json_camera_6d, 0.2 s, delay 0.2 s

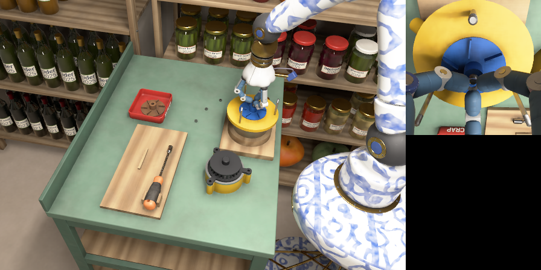R 153 -97 1096, -3 68 74, -65 55 -53, 10, tips 0 -14 132, 11 6 132, -11 6 132. Base. Camera 879, 3 -68 -73
{"arm": {"position": [0.153, -0.097, 1.096], "rotation": [0.761, 0.495, -0.421, -0.648, 0.547, -0.529], "gripper": 0.010, "thumb": [0.000, -0.014, 0.132], "index": [0.011, 0.006, 0.132], "middle": [-0.011, 0.006, 0.132]}, "base": [0.000, 0.000, 0.000]}

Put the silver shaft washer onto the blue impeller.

{"arm": {"position": [0.153, -0.096, 1.097], "rotation": [0.760, 0.495, -0.420, -0.649, 0.547, -0.529], "gripper": 0.000, "thumb": [0.000, -0.011, 0.131], "index": [0.006, 0.004, 0.129], "middle": [-0.006, 0.003, 0.129]}, "base": [0.000, 0.000, 0.000]}
